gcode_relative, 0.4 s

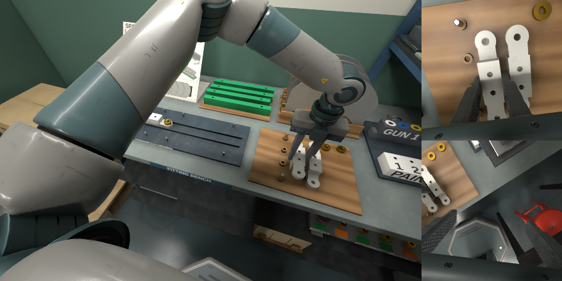R 420 -283 311, 7 -10 -99, -54 -84 4, 128. L 568 -72 44, 0 0 -100, 11 -99 0, 36. Base. Head 26 48. Camera 127 32 513, 60 29 -74, 43 -90 0

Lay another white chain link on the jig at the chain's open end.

T2 G91 G1 X-3.1 Y46.2 Z44.5 A0.1 B0.1 C-10.2 S0.0
